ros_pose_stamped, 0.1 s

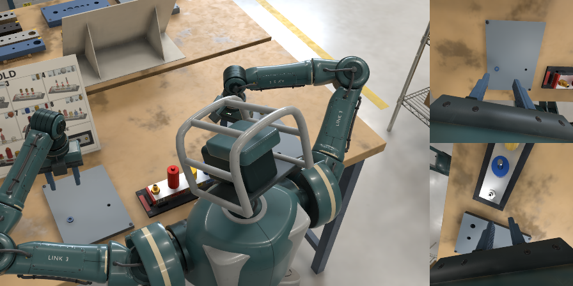R 368 -173 104, 0 0 -100, 80 60 0, 30. L 378 314 146, 1 0 -100, -19 -98 0, 50. Base. Camera -505 400 1138, 60 -36 -72, -48 -87 3
right_pose: {position: {x: 0.3677, y: -0.1731, z: 0.1044}, orientation: {x: 0.449, y: 0.894, z: 0.002, w: 0.001}}
right_gripper: {position: 0.0299}
left_pose: {position: {x: 0.3777, y: 0.3138, z: 0.1456}, orientation: {x: 0.995, y: -0.098, z: 0.003, w: 0.001}}
left_gripper: {position: 0.0505}
base: {forward: 0.0000, left: 0.0000, turn_left: 0.000}

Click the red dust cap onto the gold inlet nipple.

right_pose: {position: {x: 0.4013, y: -0.2038, z: 0.1038}, orientation: {x: 0.397, y: 0.918, z: 0.002, w: 0.000}}
left_pose: {position: {x: 0.3778, y: 0.3139, z: 0.1455}, orientation: {x: 0.995, y: -0.098, z: 0.003, w: 0.001}}
base: {forward: -0.0002, left: 0.0000, turn_left: 0.000}
